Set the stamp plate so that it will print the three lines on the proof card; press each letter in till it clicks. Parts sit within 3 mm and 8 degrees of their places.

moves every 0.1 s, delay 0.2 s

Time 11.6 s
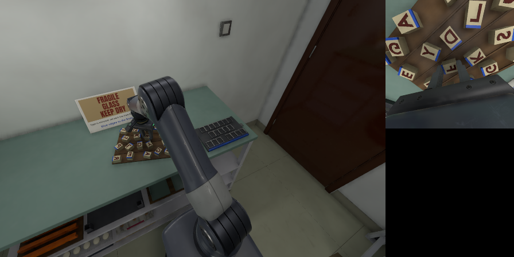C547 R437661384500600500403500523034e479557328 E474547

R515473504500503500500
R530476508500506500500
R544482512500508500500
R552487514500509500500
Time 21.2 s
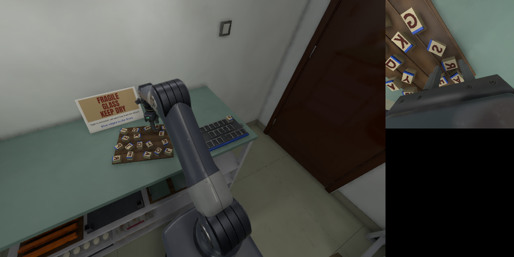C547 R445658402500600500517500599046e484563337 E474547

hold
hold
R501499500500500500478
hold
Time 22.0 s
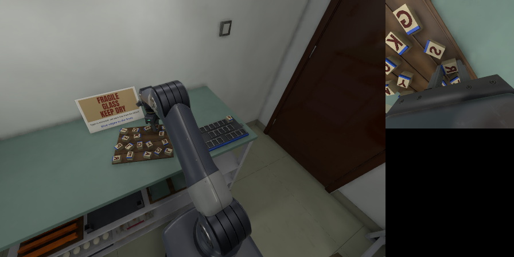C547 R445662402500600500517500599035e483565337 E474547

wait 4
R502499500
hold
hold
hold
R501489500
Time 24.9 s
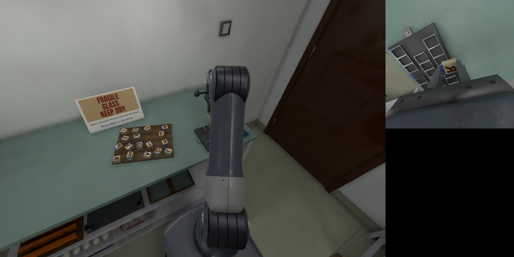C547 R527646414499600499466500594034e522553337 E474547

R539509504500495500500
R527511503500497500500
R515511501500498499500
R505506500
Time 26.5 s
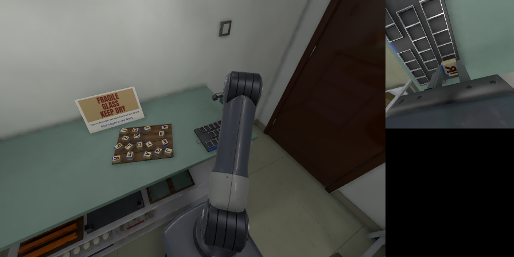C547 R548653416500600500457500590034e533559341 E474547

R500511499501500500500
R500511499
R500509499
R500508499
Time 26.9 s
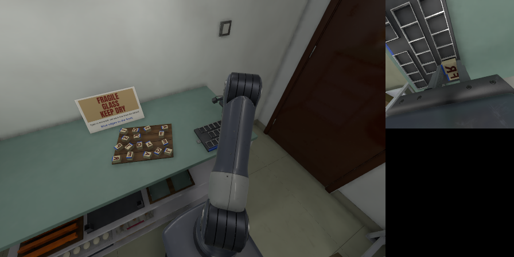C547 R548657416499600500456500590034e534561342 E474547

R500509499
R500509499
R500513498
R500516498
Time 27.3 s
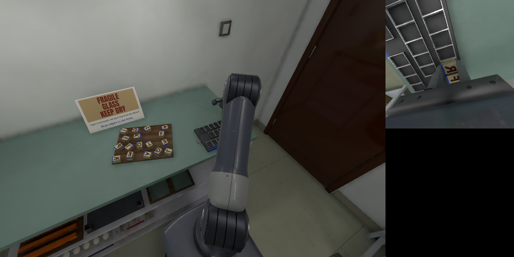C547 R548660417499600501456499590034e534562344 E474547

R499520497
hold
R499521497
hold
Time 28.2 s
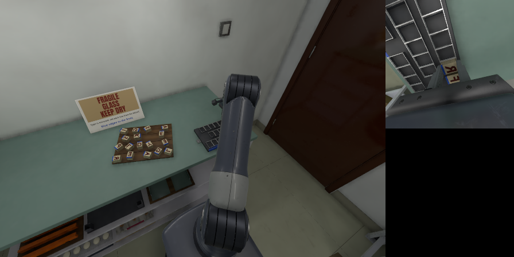C547 R548660417499600501456499590034e534562344 E474547

hold
hold
hold
hold
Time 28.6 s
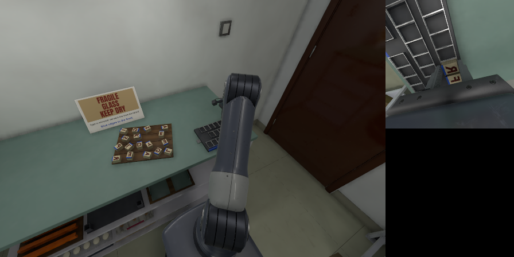C547 R548660416499600500456499590045e534562343 E474547

hold
R500490499
R498482499500499500500
R488478497500495500500
R476480495500491500500
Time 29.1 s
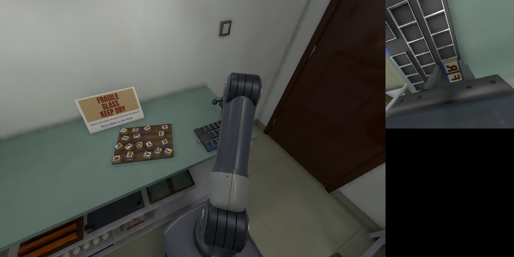C547 R548658416499600500456499590046e534561343 E474547

R461484493500485500500
R449489492500481500500
R442493491500477500500
R441495490500474500500
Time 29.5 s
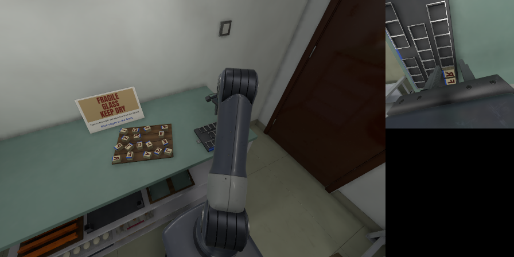C547 R535650414499600500441499581046e528556339 E474547

R443496490500473500500
R442497490500472500500
R443499491500472500500
R442499491500472500500
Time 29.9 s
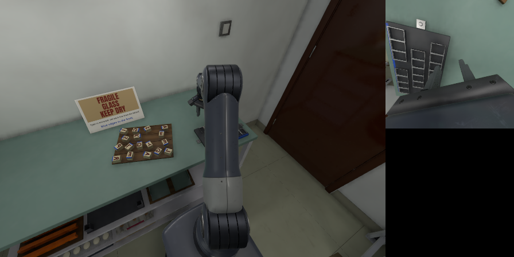C547 R510648410500600500415500552046e517552336 E474547

R442500490500473501500
R443501490500474501500
R443503491500475500500
R445504491500477500500
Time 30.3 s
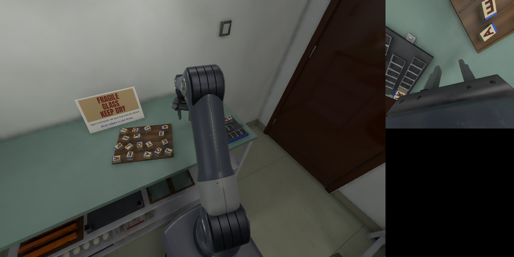C547 R484648406500600500401500513046e505551334 E474547

R453507492500482501500
R462509493500486501500
R477511496500491500500
R488511497500495500500
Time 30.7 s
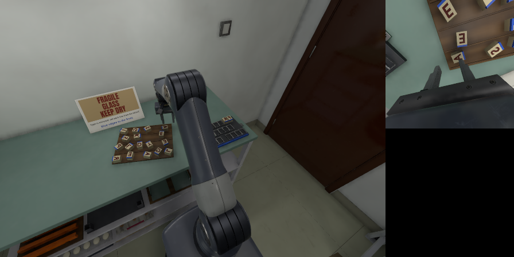C547 R462651403500600500402500482046e494555334 E474547

R496507499
hold
hold
hold
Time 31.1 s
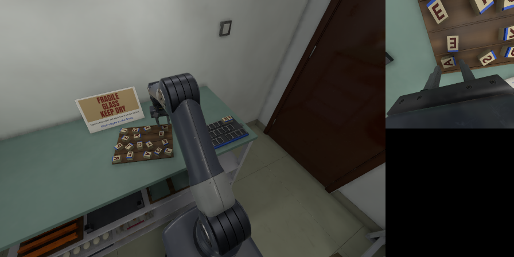C547 R457655402500600500403500475046e490558335 E474547

R501499499
R502502498
R502506498501499500500
R502510498
R502512498
R501511499
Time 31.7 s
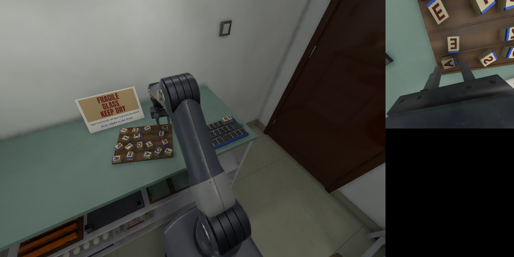C547 R457656402500600500403500475046e490558335 E474547

R501508500
R501504499
R501501499
hold
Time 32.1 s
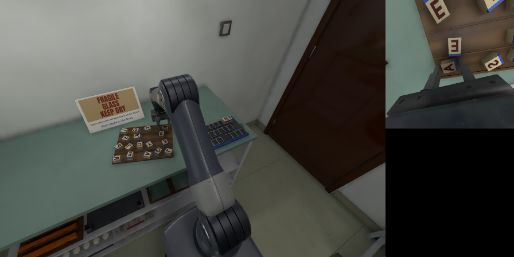C547 R458661402500600500403500474046e489560336 E474547

hold
R501499500500500501478
hold
R501499499500500500500
hold
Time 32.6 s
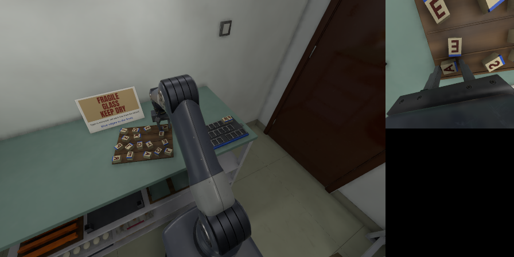C547 R458662402500600500403500474045e489560337 E474547

hold
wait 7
R501488499
R502477499500499500500
R507472500500496500500
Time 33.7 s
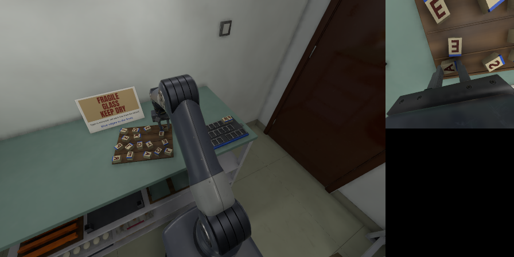C547 R458662402500600500403500474034e489560337 E474547

R515473502500492500500
R533478504500483500500
R548484506500475500500
R555490507500470500500
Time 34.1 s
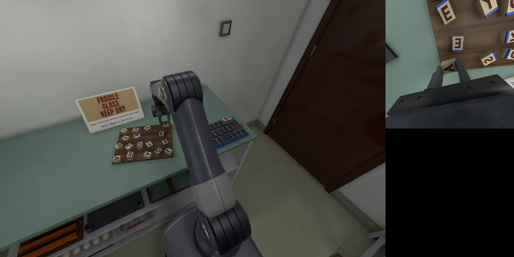C547 R461651402500600500405500468034e492555333 E474547

R555494507500468500500
R554496507500466499500
R553497507500465499500
R551498506501465499500
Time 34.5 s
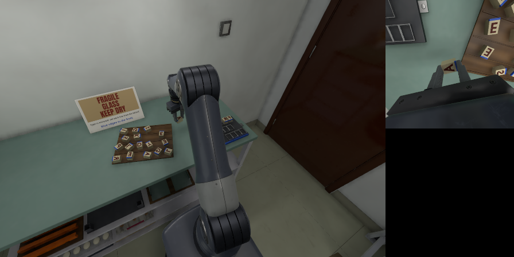C547 R482646405499600500426499432034e503551332 E474547

R551499506501465500500
R551499506500465500500
R552500507500466499500
R554502507501466499500
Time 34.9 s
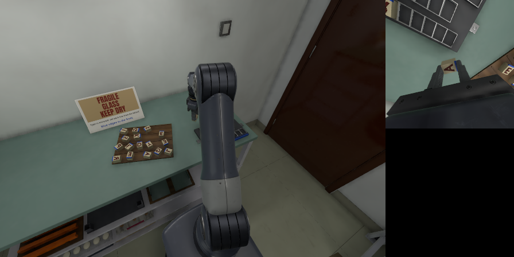C547 R505646408499600500470500405034e513550333 E474547

R554504507501468499500
R550507506500472499500
R542509506500477500500
R528511503500485500500
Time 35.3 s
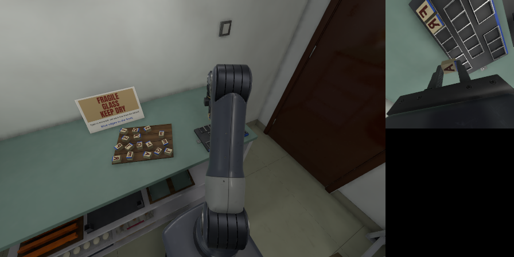C547 R528647411499600500520500402034e524552336 E474547

R515512501500491499500
R505508500
R501502500501499500500
hold
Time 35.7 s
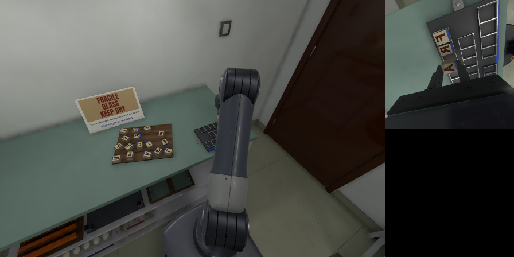C547 R540651413499600500542500409034e530556339 E474547

hold
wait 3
R499499499
hold
hold
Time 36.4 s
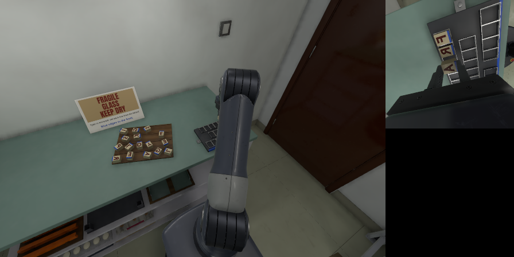C547 R541653413499600500544500410034e530556339 E474547

hold
R501503498
R501506498499500500500
R501510498
R501511499
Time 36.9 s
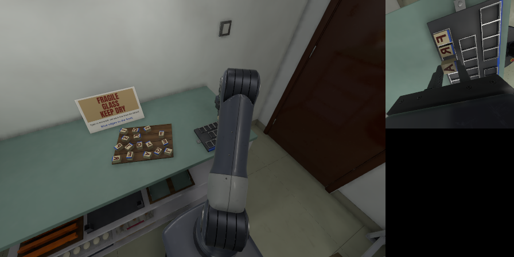C547 R541653413499600500544500410034e530556339 E474547

R500511499
R500509499
R500510499
R500512499
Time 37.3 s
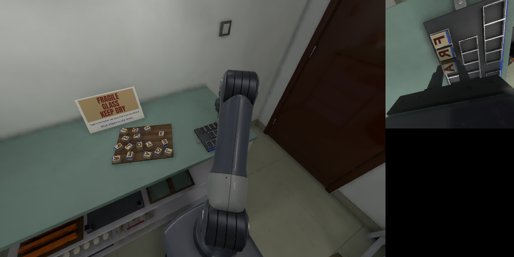C547 R541657413499600499544500410034e530558341 E474547

R500514498
R500518497
R500520497
hold
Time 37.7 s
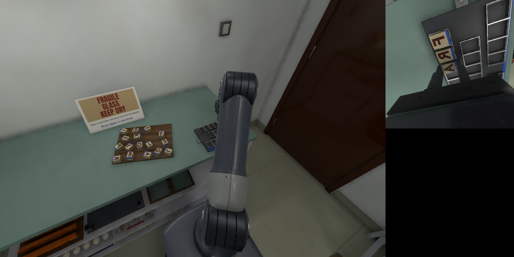C547 R541660414500600499544499410034e531560343 E474547

hold
R499510497
R499502497
R500500497
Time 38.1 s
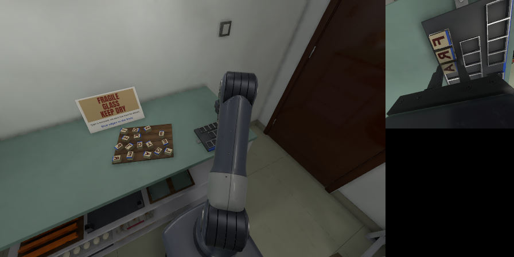C547 R541660414500600499544499410034e531560343 E474547

R500500497500500500512
hold
hold
hold
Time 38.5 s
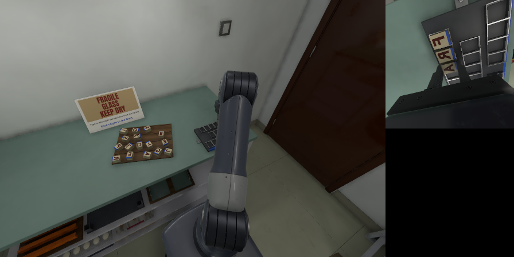C547 R541660413499600499544499410038e530559342 E474547

hold
hold
R500490499
R498480498500501500500
R488477492500503500500
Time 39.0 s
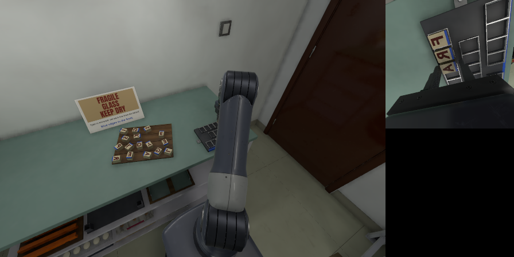C547 R541660412499600499544499410046e530559341 E474547

R476481484500506500500
R464485478500509500500
R457490474500511500500
R453493471500513500500
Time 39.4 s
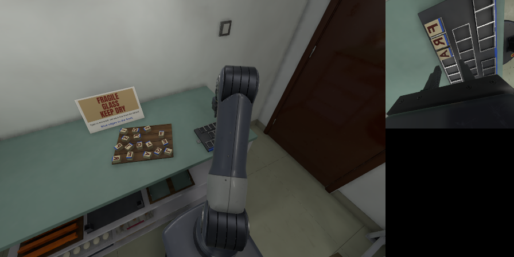C547 R534651408500600499538500408046e527553336 E474547

R453495470500514500500
R454497472500515501500
R453498472500516501500
R454498471500516500500
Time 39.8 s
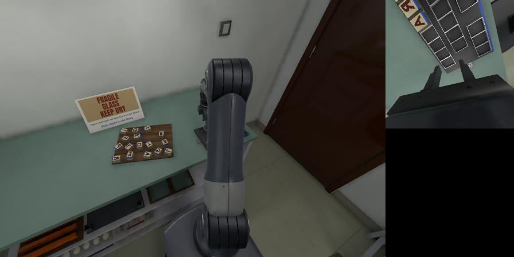C547 R514649396500600500519500402046e518545327 E474547

R454498471500516500500
R454499471500516501500
R454500472500516501500
R454501471499515500500
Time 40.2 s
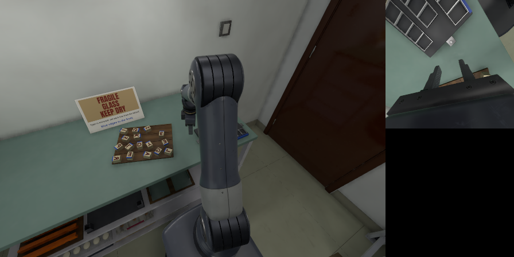C547 R496648385500600500498500400046e510540319 E474547

R454501471499515500500
R454502471500514501500
R455504472500513501500
R458507474500511501500
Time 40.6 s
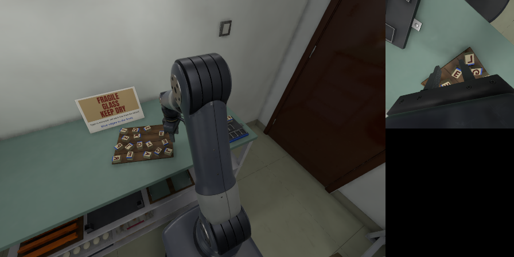C547 R473649372500600500472500404046e502538313 E474547

R464509478500509500500
R477511485499506500500
R488512492499504501500
R496507497500502501500
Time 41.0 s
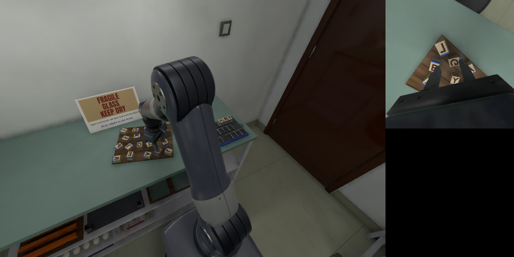C547 R456652361501600500458501409046e494538310 E474547

hold
hold
R501500500
R501501500
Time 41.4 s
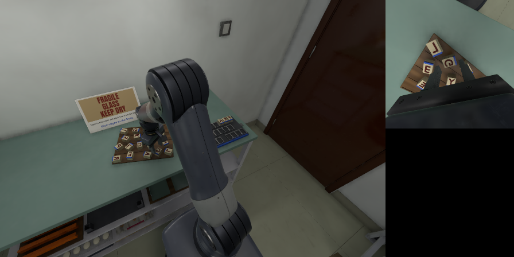C547 R454655360500600500456500410046e492539311 E474547

R502505499
R502510498
R502513499
R501513500
R501510500
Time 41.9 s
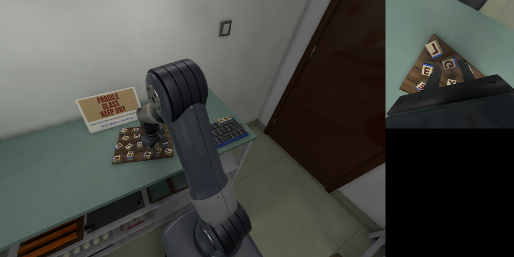C547 R455656360500600500456500410046e491540312 E474547

R501506500
R501503499
hold
hold
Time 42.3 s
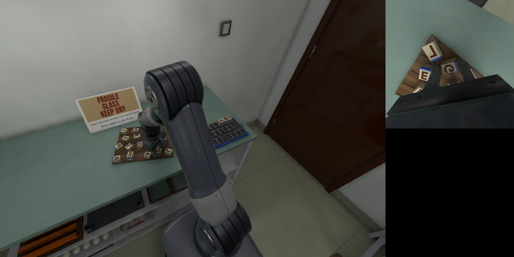C547 R455662360500600500456500410046e489542314 E474547

R500499500500500500478
hold
hold
hold
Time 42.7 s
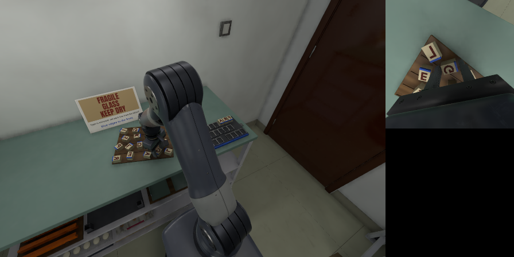C547 R455662360500600500456500410045e489542314 E474547

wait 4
R502500500
hold
R502500500
hold
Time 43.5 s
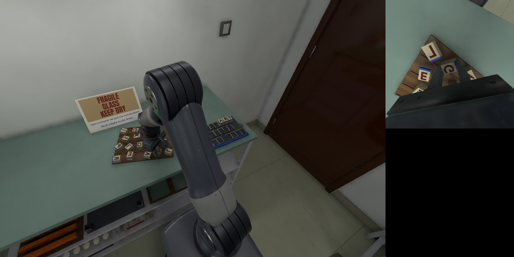C547 R455662360500600500456500410034e489542314 E474547

hold
R501490500
R502479500
R505472502500498500500
R511472506500496500500
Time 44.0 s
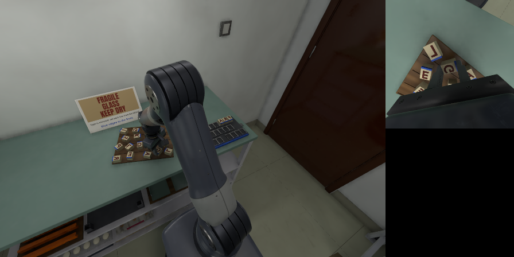C547 R455659360500600500456500410034e490541313 E474547

R524478514500494500500
R536485522500491500500
R543490527500488500500
R546494528500486500500
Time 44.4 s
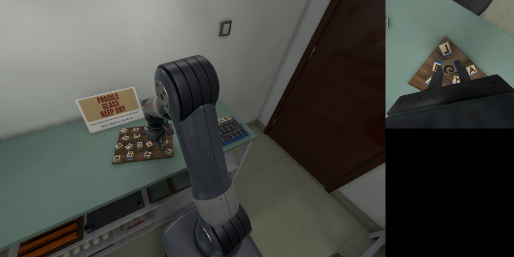C547 R460650363500600500461500408034e496537309 E474547

R546496529500485500500
R546497528501484499500
R546498528501483499500
R546499528500483499500
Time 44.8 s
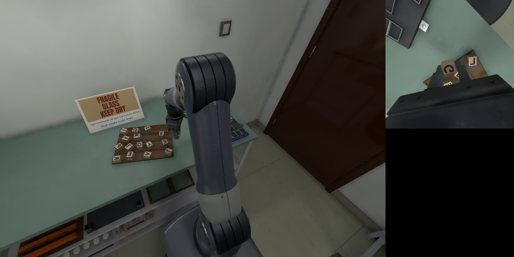C547 R482647377499600499483499401034e504537313 E474547

R546499529500483500500
R546499528501483500500
R546500528501483499500
R546501528500484499500
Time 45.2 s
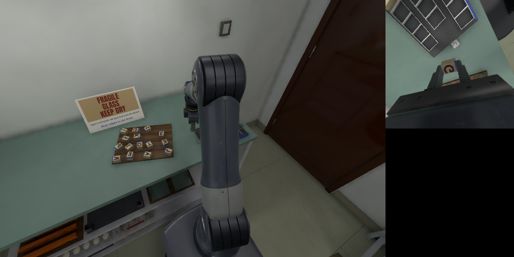C547 R499646388499600499505499400034e511540320 E474547

R546503528500485500500
R545504527501486500500
R541507525501488499500
R534510521501491499500
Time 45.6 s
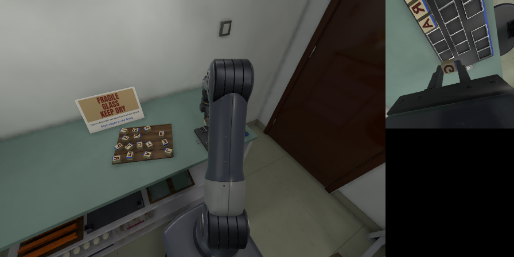C547 R521647401499600499531500405034e519545328 E474547

R522511514500494500500
R512511507500496500500
R505507502
hold
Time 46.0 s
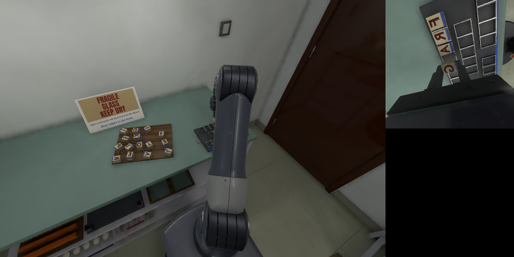C547 R534652410499600499543500410034e526552336 E474547

hold
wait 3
R499499499
hold
R499499499
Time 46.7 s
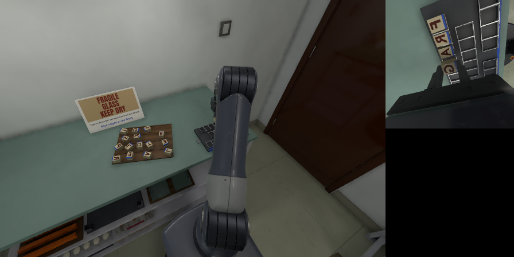C547 R534653410500600500544500410034e527553337 E474547

hold
hold
R500503498
R500506498
R500510499
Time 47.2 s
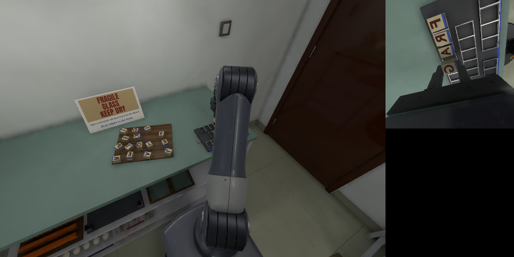C547 R534653410500600500544500410034e527553337 E474547

R500511499
R500511499
R500509499
R500510499
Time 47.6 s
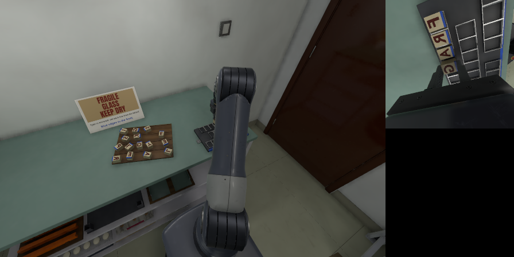C547 R534657410500600500544500410034e527555338 E474547

R500512498
R500514498
R499518497
R499519497
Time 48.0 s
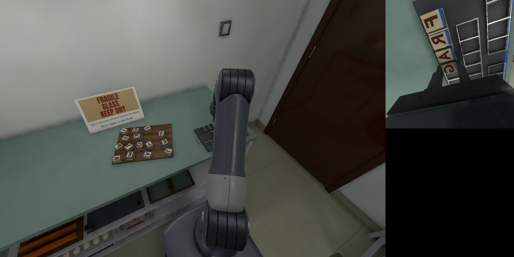C547 R534660410500600500544500410034e527556340 E474547

hold
hold
R499510497
R499502497
R499500497
